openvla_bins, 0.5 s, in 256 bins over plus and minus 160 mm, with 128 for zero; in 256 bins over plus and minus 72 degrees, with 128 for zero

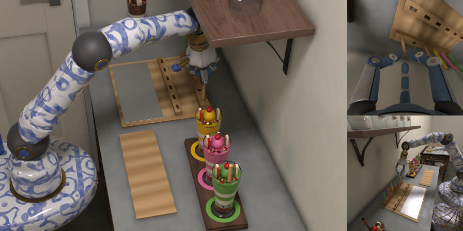R 93 -124 1742, 13 53 84, -11 -83 55, 20, tips 0 -18 147, 16 9 146, -16 9 146. Base. Camera 2053, 0 -74 -67

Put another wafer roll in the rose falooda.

129 135 140 128 127 129 37 128 128 128 128 128 128 128 128 128 128 128 128
